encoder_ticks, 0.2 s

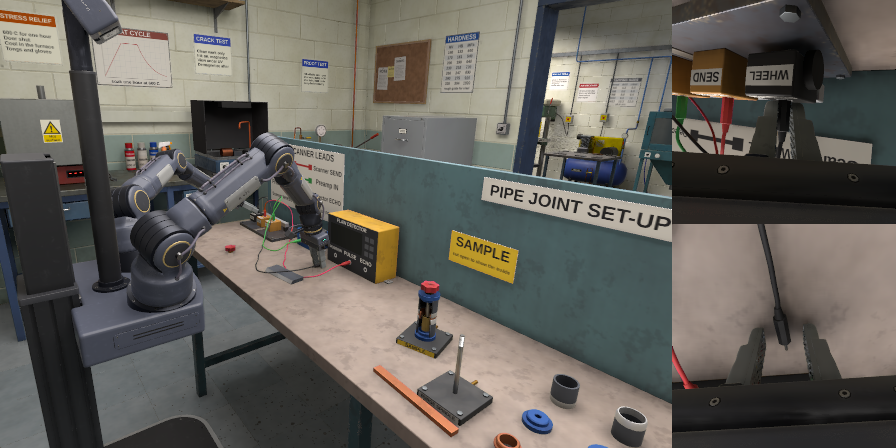R joints -13 60 4 75 -39 43 41, 607 -54 867, 22 0 -98, 0 100 0, 34. L joints 44 61 -2 43 57 61 74, 659 529 921, 76 -44 -48, 50 87 -1, 10. Torso joints 540. Base. Camera -168 -1135 1401, 59 76 -28, 79 -61 3
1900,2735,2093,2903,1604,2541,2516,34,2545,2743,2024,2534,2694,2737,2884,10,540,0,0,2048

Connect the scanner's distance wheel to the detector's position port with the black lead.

1890,2712,2089,2918,1602,2540,2523,34,2545,2743,2022,2534,2691,2739,2887,0,540,0,0,2048
